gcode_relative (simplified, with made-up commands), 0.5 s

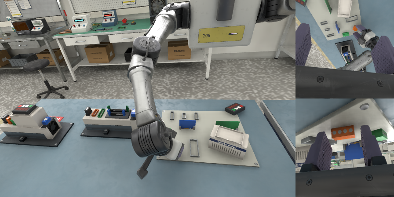R 621 -222 26, -50 27 -82, -48 -88 1, 46. L 598 60 372, 3 -8 -100, 90 -43 6, 94. Base. Camera 959 -200 476, -79 -19 -58, -16 98 -11

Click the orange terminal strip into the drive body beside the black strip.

T1 G91 G1 X-1.1 Y0.2 Z-1.9 A0.0 B0.0 C0.0 S20.3
